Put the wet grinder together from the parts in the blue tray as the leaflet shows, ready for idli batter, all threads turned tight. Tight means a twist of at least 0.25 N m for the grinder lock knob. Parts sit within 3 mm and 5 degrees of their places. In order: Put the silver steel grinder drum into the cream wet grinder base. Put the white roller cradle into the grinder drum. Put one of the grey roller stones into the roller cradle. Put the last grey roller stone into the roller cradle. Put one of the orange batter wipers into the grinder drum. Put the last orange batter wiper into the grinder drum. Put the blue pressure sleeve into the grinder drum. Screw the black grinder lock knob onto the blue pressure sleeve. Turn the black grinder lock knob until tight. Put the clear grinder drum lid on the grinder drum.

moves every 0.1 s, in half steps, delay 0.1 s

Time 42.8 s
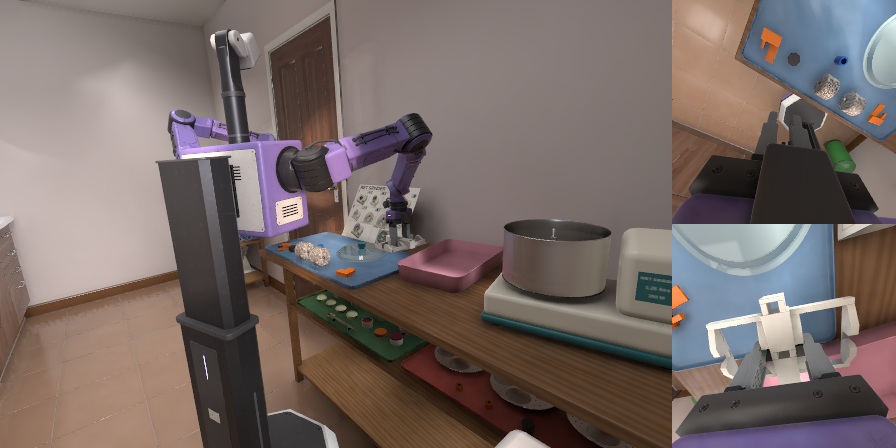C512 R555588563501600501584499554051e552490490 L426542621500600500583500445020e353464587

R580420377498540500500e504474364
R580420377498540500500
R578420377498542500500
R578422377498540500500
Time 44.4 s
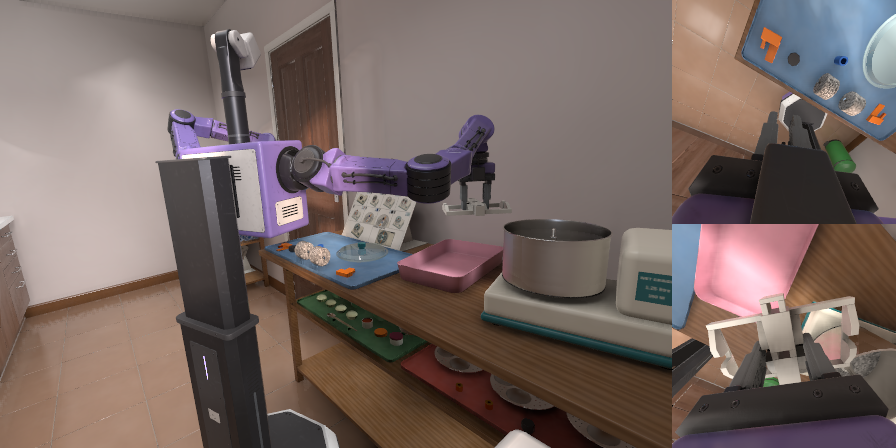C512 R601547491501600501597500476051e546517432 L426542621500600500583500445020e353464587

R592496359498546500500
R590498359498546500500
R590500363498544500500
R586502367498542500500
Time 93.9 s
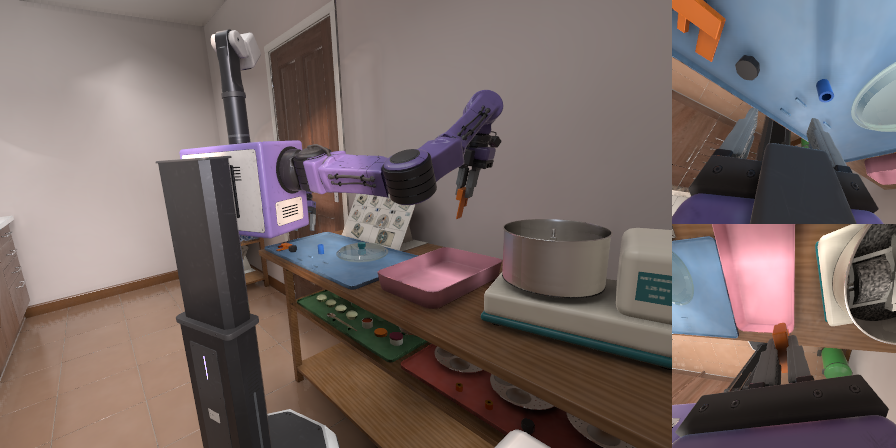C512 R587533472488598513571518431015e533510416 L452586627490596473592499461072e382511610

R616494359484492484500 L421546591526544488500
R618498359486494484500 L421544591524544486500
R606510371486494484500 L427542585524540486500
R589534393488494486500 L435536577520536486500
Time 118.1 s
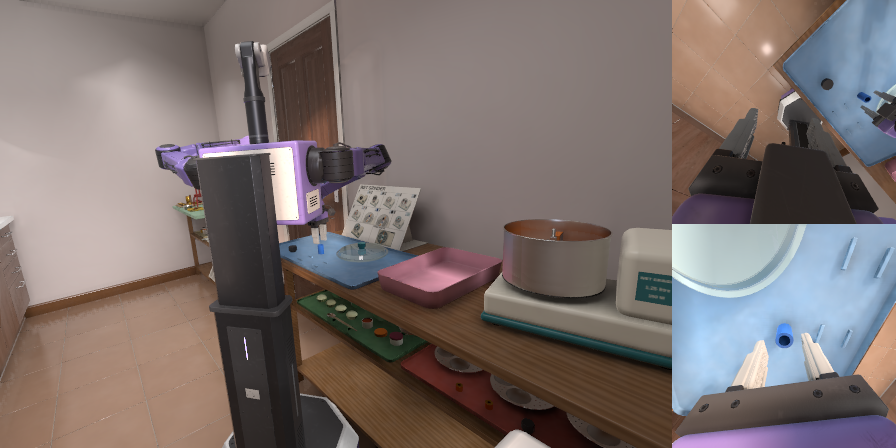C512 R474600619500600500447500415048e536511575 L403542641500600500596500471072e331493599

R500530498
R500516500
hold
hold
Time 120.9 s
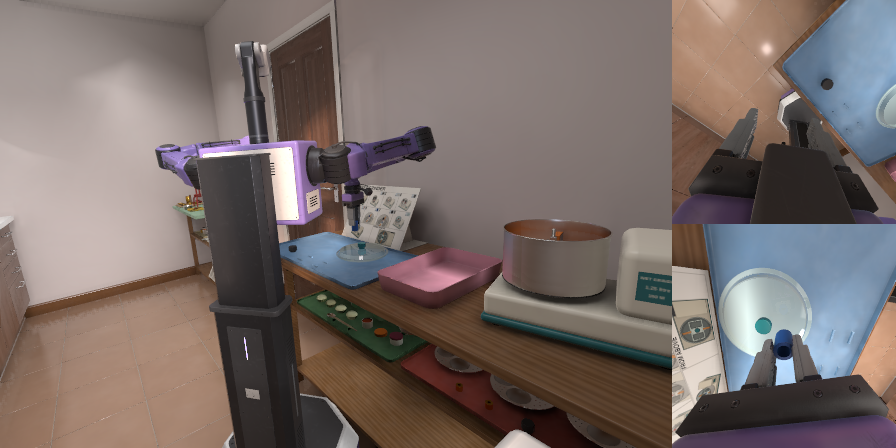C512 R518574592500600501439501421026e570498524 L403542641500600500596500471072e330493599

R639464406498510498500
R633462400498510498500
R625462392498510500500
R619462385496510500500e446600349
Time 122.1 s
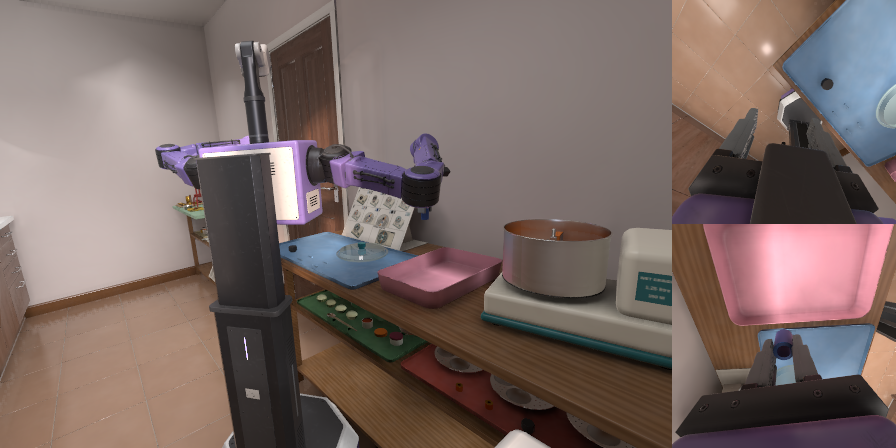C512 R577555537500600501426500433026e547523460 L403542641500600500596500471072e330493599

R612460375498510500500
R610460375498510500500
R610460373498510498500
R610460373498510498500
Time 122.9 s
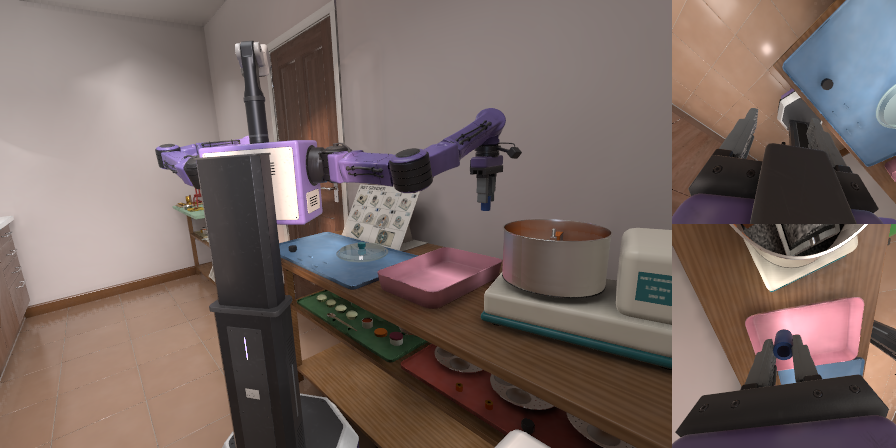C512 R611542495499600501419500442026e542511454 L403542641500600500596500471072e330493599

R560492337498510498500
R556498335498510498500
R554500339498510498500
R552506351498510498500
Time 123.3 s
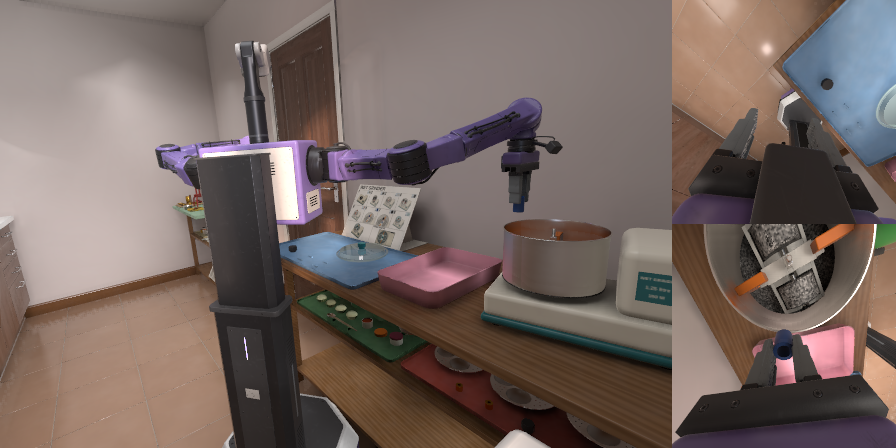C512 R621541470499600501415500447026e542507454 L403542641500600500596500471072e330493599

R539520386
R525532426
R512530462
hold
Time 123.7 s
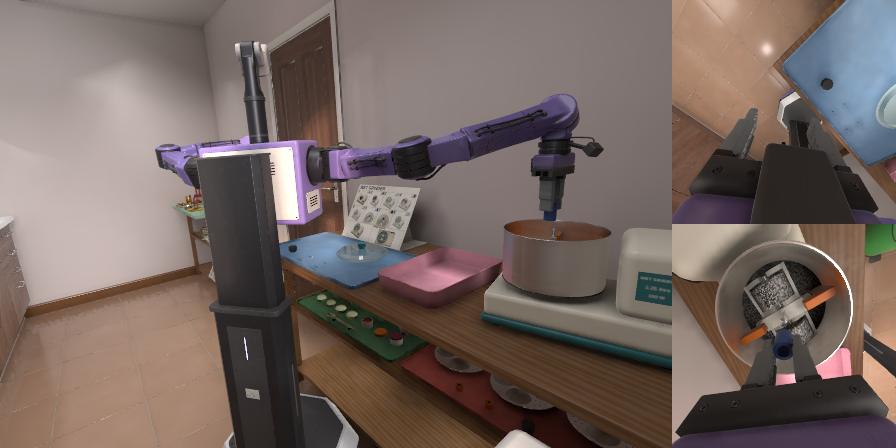C512 R627544452500600501414500450026e545506457 L403542641500600500596500471072e330493599

hold
hold
hold
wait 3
R500500500
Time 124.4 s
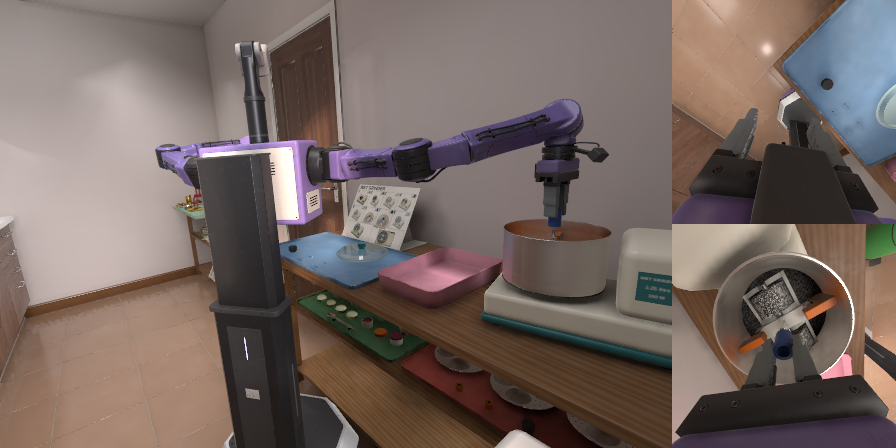C512 R627546451500600500414500450026e545507457 L403542641500600500596500471072e331493599

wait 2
R502520500
R502538502
R502550502
R502544500
R500528500
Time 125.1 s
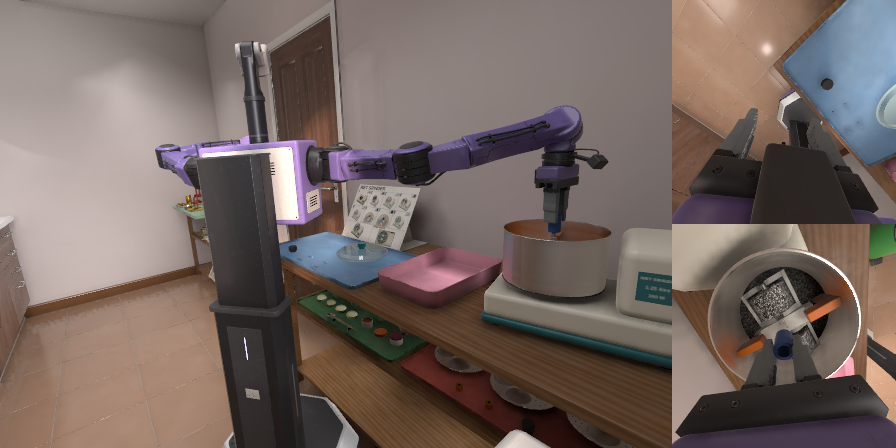C512 R627551451500600500414500450026e545510456 L403542641500600500596500471072e331493599

R500514500
hold
hold
hold
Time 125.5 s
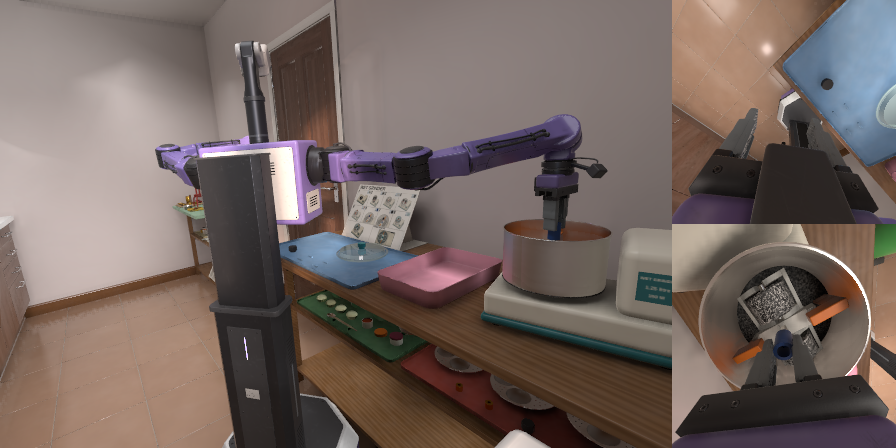C512 R627554451500600500414500450026e544512456 L403542641500600500596500471072e330493599

R500522500
R500542500
R500552500
R500544500
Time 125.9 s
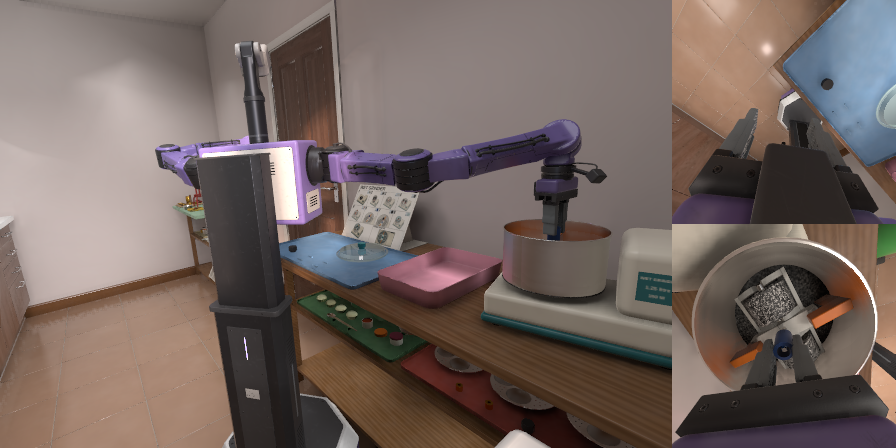C512 R627559451500600500414500450026e544514456 L403542641500600500596500471072e330493599

R500526500
hold
R500504500
hold
hold
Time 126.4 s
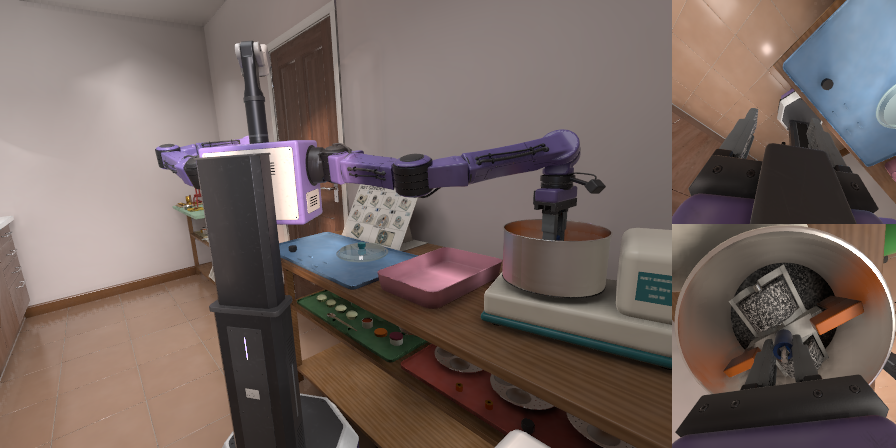C512 R627562451500600500414500450026e544516456 L403542641500600500596500471072e331493599

R500502500500500502523 L488500502502500500500
L472500504506500498500
L448500509510500498500
R500496498 L428500513514500496500
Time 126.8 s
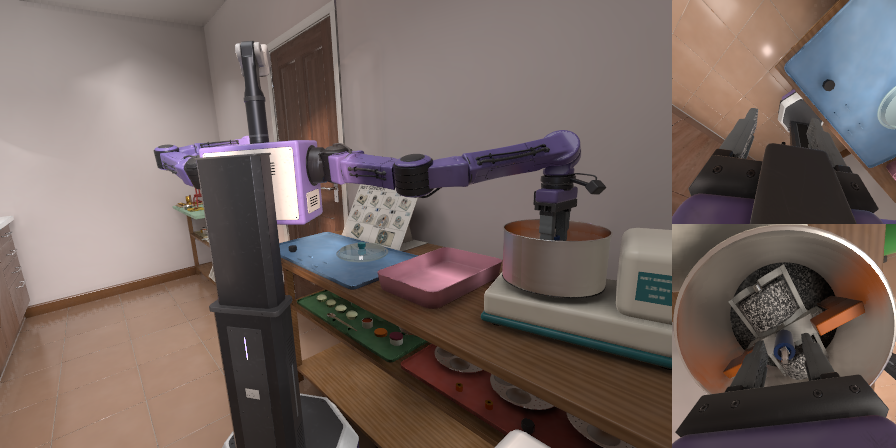C512 R628563451500600500414500450049e544516457 L400542642501600501596500471072e329493598

R498472498 L408500515518500496500
R496446504 L396500519522500494500
R488420526500496498500 L390498519524500494500
R479412556500488498500 L388498521524500494500
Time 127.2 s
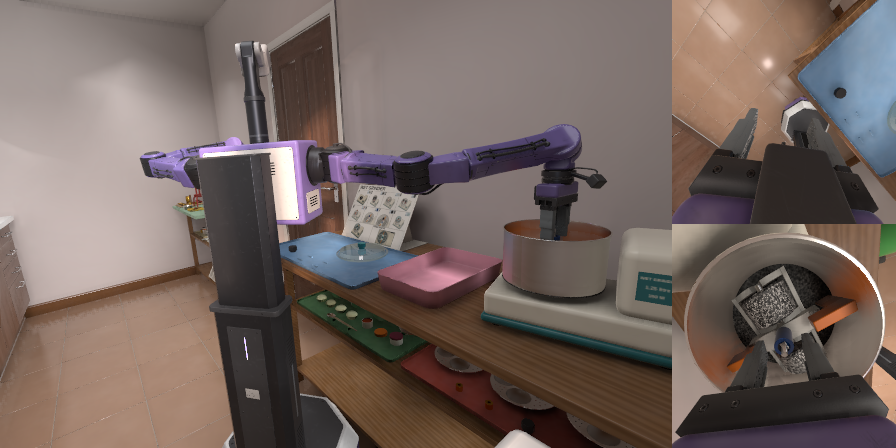C512 R627558451500600500414500450049e544514457 L386542645504599512596500471072e320499588

R465432596500478500500e476470480 L388500519522500494500
R454462629500472500500e476486482 L390500519522500494500e475540444
R444488651500468502500 L400500517520500496500e477546424
R442500661502466502500 L412500515518500498500e483542434
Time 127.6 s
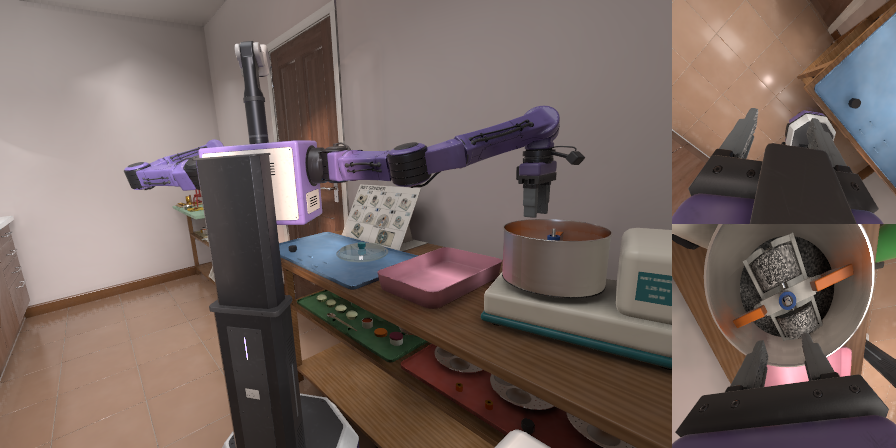C512 R621547470501600499421500438049e540509453 L366542649508596525596499471072e312510571

R440506663502464502500 L432500511516498498500e489532450
R440512663502464502500 L450498509512500498500e494522464
R432520659500464502500 L472500506e498510482
R424528653500464502500 L486500504e500510492
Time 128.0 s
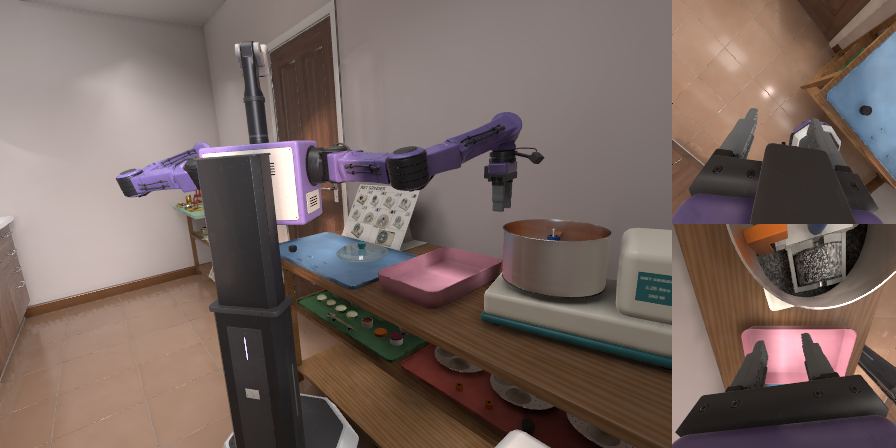C512 R611548496500600499435500424049e541512454 L356542650510594533596500471072e310515563

R408534641502462502500 Le500506498
R398538633502462500500
R388538625502462500500
R383538621502462500500
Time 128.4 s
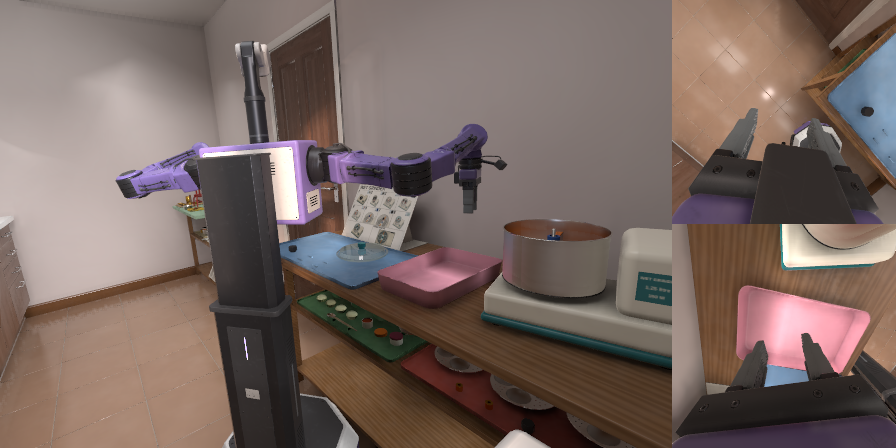C512 R596554518501600499453500412049e543517456 L356542650510594533596500471072e310516563

R381538621502462502500
R381538621502462502500
R381538621502460502500
R381538621502460502500
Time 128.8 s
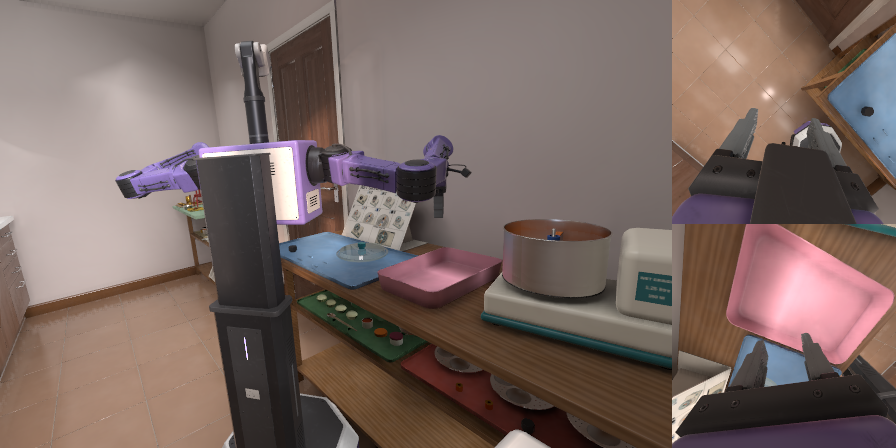C512 R577560538501600499472500404049e548520461 L356542650510594533596500471072e310516563

R379538621502460502500
R379538621502462502500
R379538621502462500500 L500500500
R381538619502462500500
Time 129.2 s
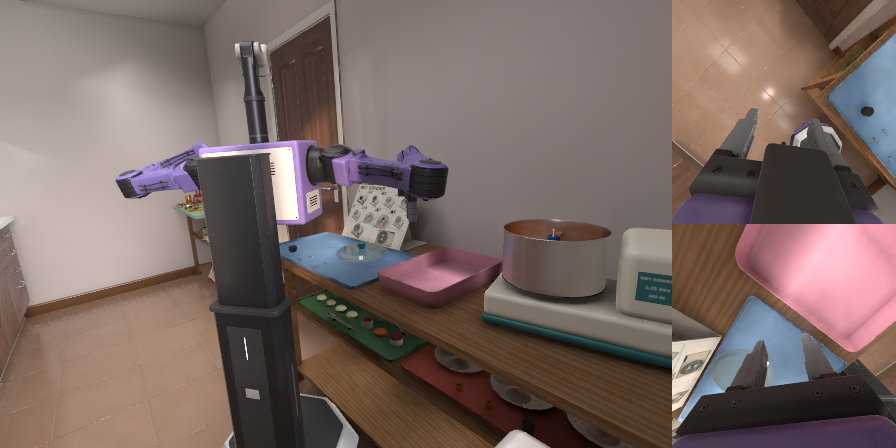C512 R558567558500600499494499400049e559520474 L356542650510594533596500471072e310516563

R379538617502462500500
R377538616502462502500
R373538610502462502500e542420677
R367538604502462502500e520426686
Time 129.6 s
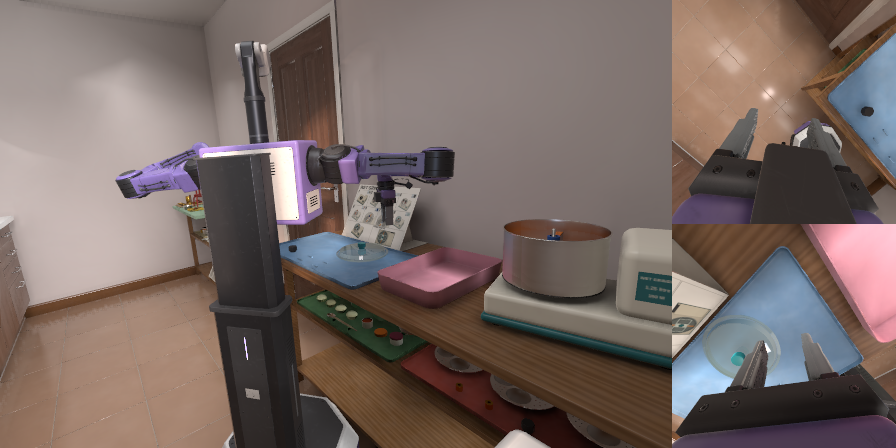C512 R539573577501600499515499401049e570509500 L356542650510594533596500471072e310516563

R359538596502462502500e496442692
R353536588502462502500e478460686
R351536584502462502500
R349536582502462502500
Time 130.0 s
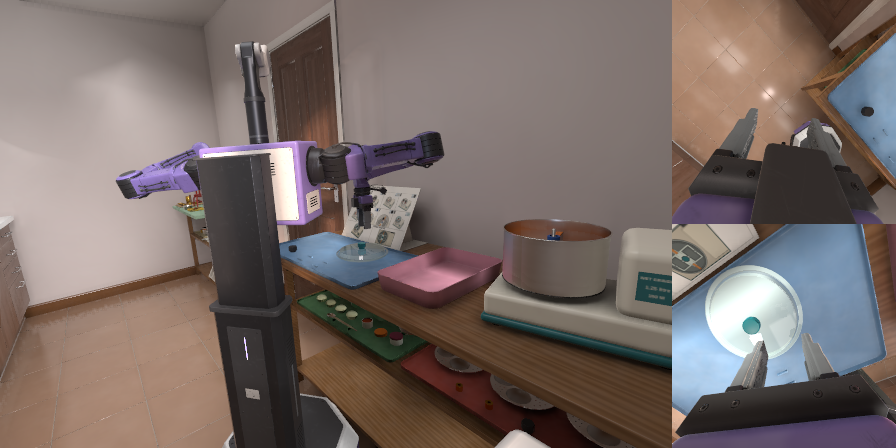C512 R516579592501600499536499407049e569501531 L356542650510594533596500471072e310516563

R349536580502464502500
R349536580502464502500
R349536580502464502500
R349538580502462504500
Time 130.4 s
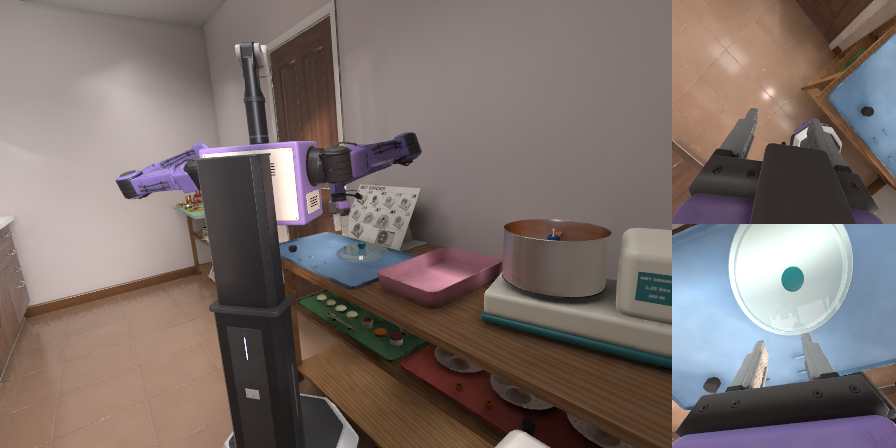C512 R493585605501600499554498416049e555501558 L356542650510594533596500471072e310516563

R349538580502462502500
R349536582502462502500
R349536580502462502500
R349534580504464502500
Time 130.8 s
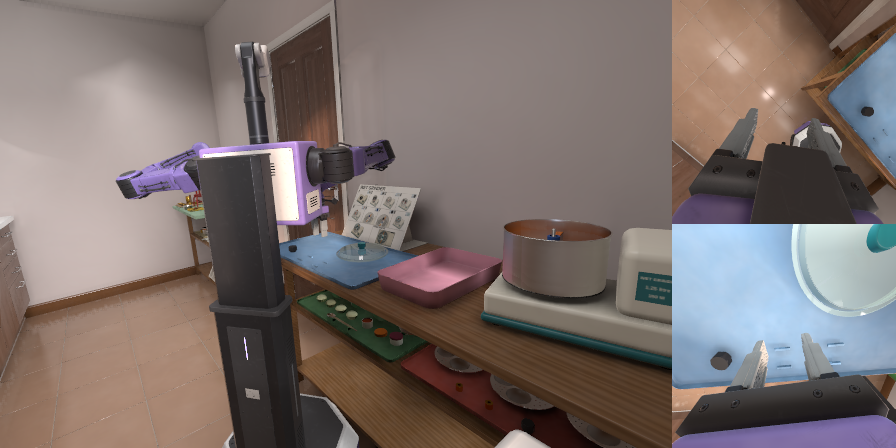C512 R469591618501600498571498429049e534506577 L356542650510594533596500471072e310516563

R353534578504464502500
R361532574504466502500
R385528561502472502500
R411520547502478502500
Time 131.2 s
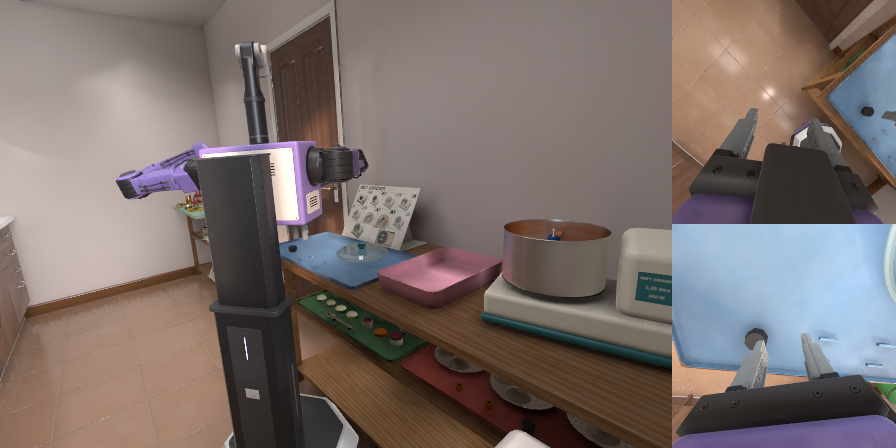C512 R446597630501600499583499444049e510513585 L356542650510594533596500471072e310516563

R448512531
R474504516
hold
hold
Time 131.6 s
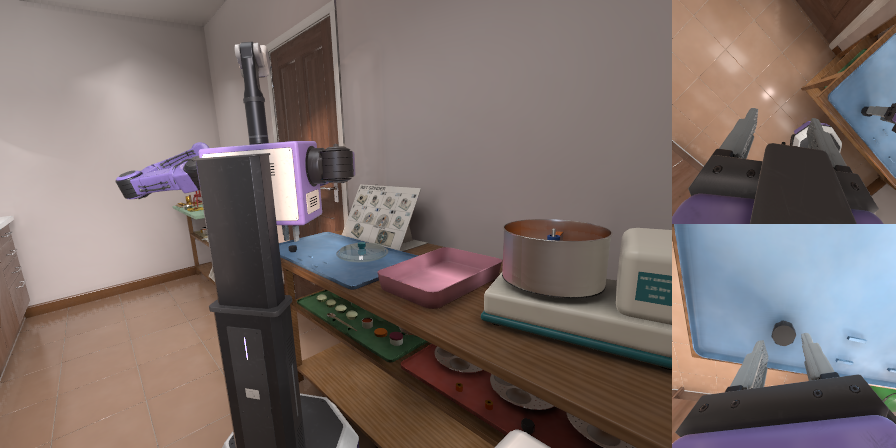C512 R439598634500600499586499449049e502515585 L356542650510594533596500471072e310516563

hold
R500500500
hold
hold
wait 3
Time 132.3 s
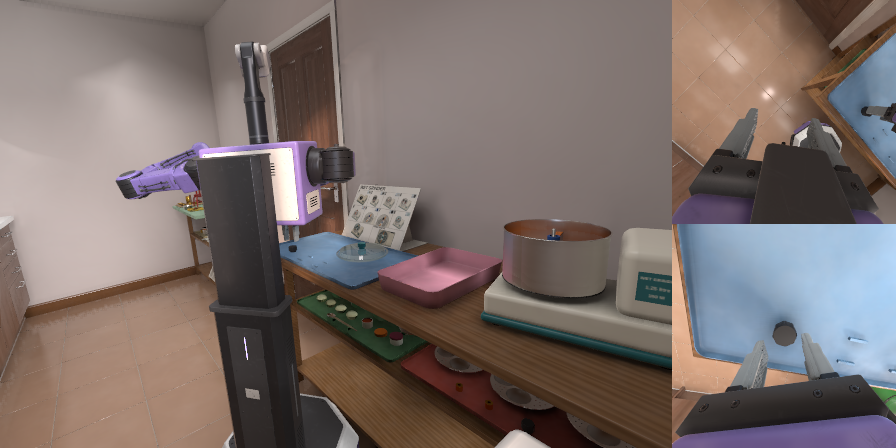C512 R439598634500600500586500449049e502515585 L356542650510594533596500471072e310516563

L502498500
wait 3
R502514500500498500508
R502530500
R502544500
R502548498
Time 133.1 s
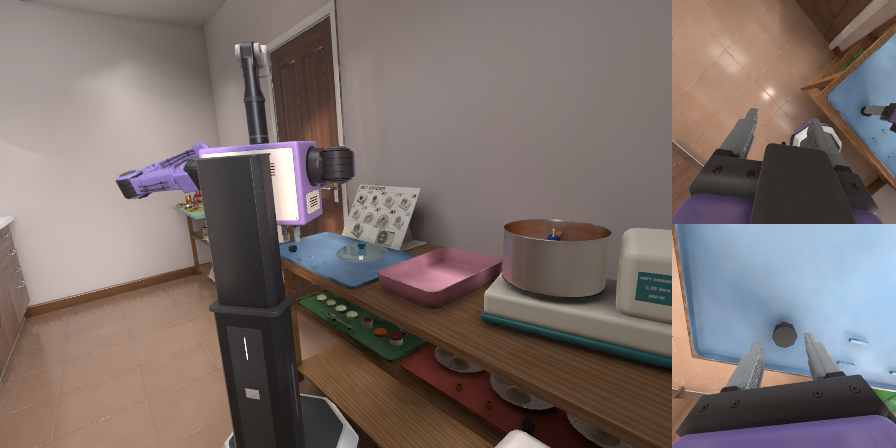C512 R440601634500600500586500449057e501518585 L356542650510594533596500471072e310516563

R502546500502500500500
R502542500
R500528500
hold
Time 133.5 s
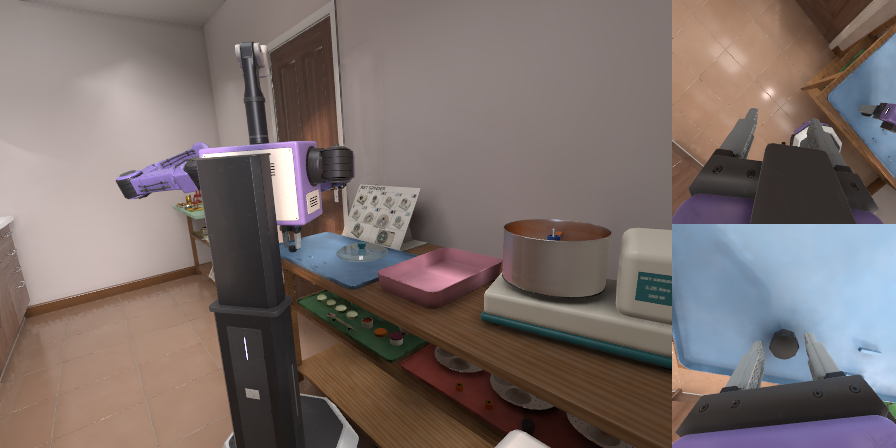C512 R440608634500600500586500449057e500521585 L356542651510594533596500471072e310516563

hold
hold
hold
R502498500500500500460
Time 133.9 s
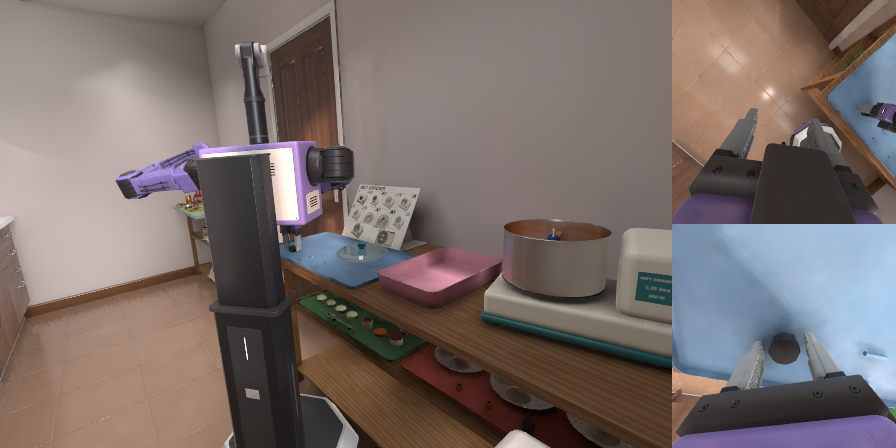C512 R440609634500600500586500449057e500522584 L356542650510594533596500471072e310516563

R502498500500500500460
R500500500500500500460
R500500500500500500490
R500500498500500500490
R500500498500500500490
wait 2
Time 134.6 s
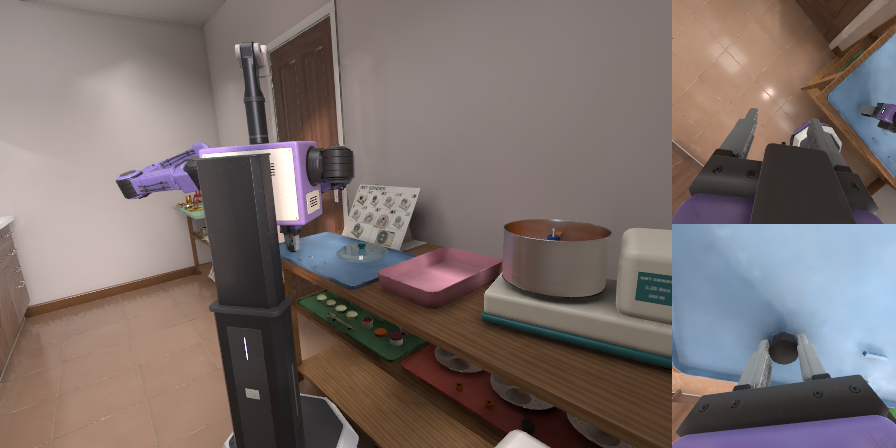C512 R440609634500600500586500449038e500522584 L356542650510594533596500471072e310516563

R504486500
R508464496
R532442484500498500500
R570434465500492500500
R607436445498488500500
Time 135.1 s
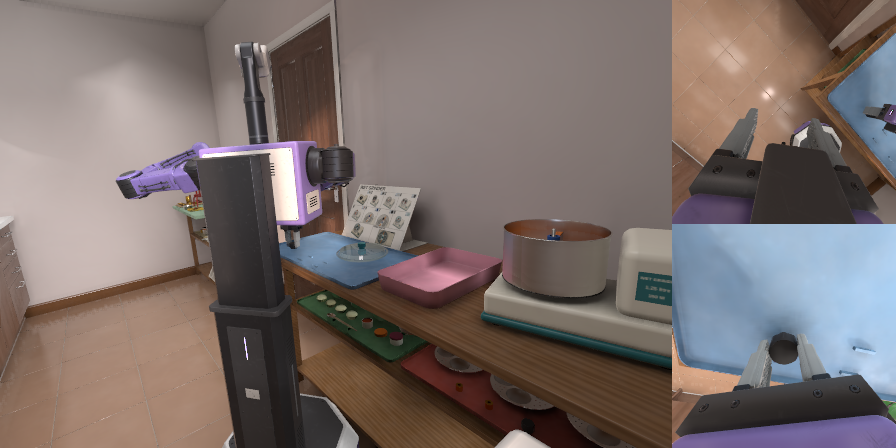C512 R442604633500600501587500450038e503519585 L356542651510594533596500471072e310516563

R633444430498486500500
R643450424498486500500
R645454422498484500500
R645456420498484498500
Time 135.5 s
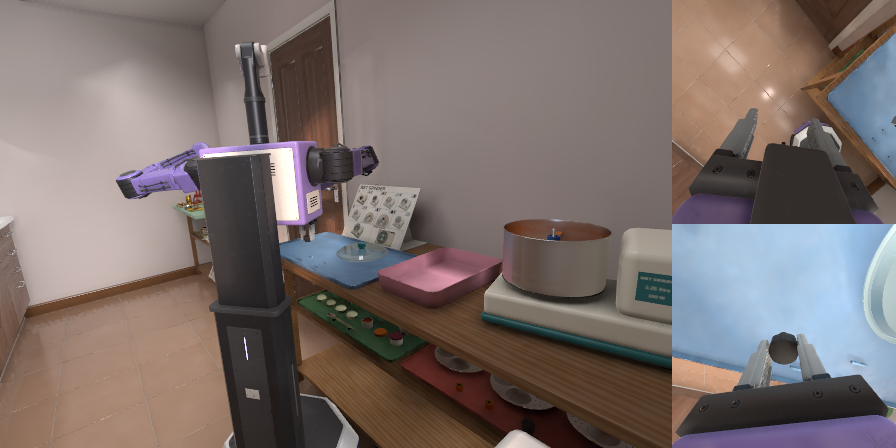C512 R465594620499600501591501458038e531507578 L356542651510594533596500471072e310516563

R645456420498484498500
R647458420498486498500
R647460420498484498500
R649462420496484498500
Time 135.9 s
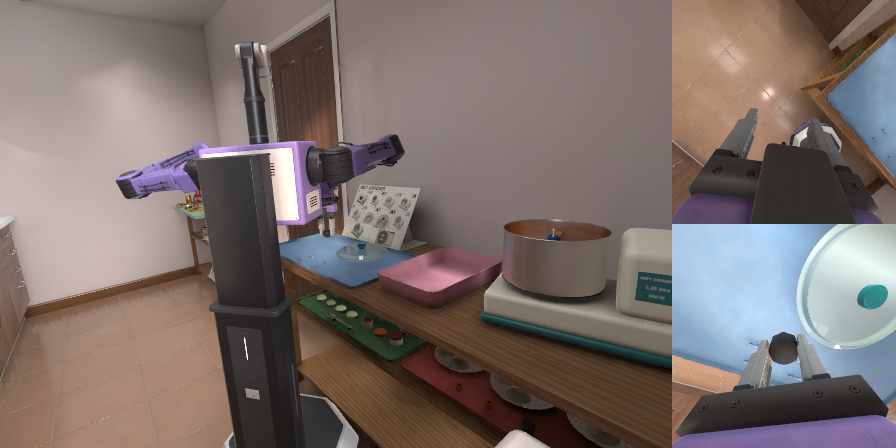C512 R489586607500600502594501465038e552499561 L356542651510594533596500471072e310516563

R649462420496484498500
R649462422498486500500
R647462420498484500500
R647462418498484498500
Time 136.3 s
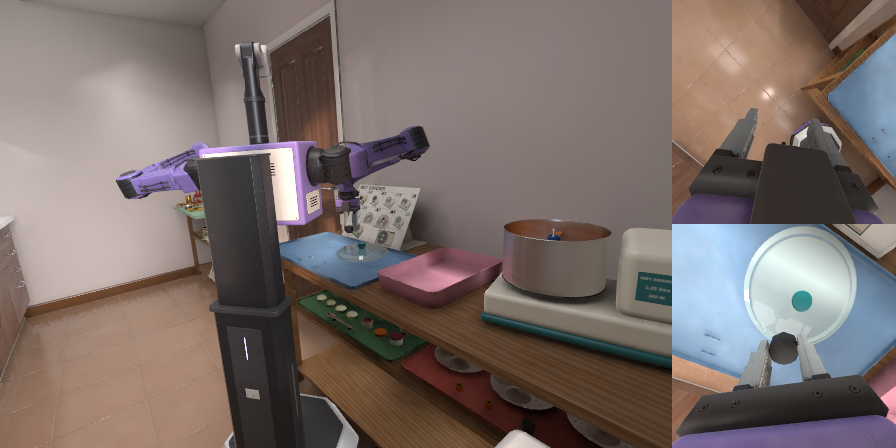C512 R510581596500600501596501473038e564496543 L356542651510594533596500471072e310516563

R643462416498484498500
R639462410498484498500 L500500500
R633462404498484498500
R627462394498484498500e470624318
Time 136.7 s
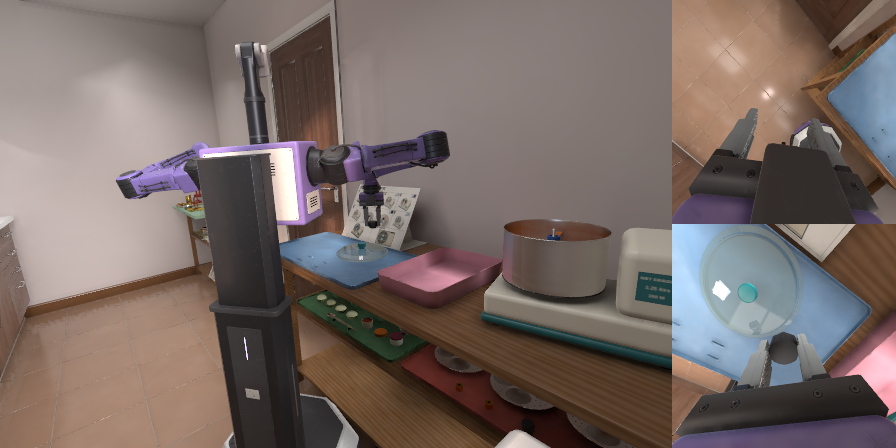C512 R536573580500600502598501483038e571506504 L356542651510594533596500471072e310516563

R621462389498484498500e448616333
R619462383496484498500e434590353
R619462379496484498500e426560373
R619462379496484498500e429528393
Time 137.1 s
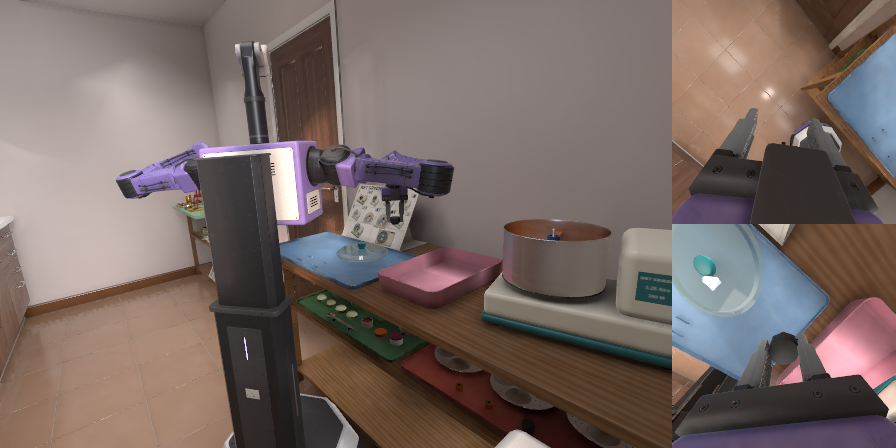C512 R555567562500600502600501492038e561524478 L356542650510594533596500471072e310516563

R619462379496484498500e433506407
R619462379496486498500
R619460379496484498500
R619460379496484500500
